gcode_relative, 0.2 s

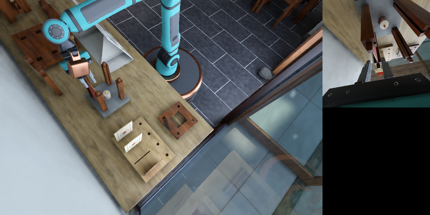R 633 341 224, -24 57 -79, -92 -38 0, 28. Camera 561 812 919, -25 -35 -90, -93 34 12

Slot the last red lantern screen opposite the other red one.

G91 G1 X-14.3 Y27.8 Z10.2 A0.0 B0.0 C-4.2 S28.2
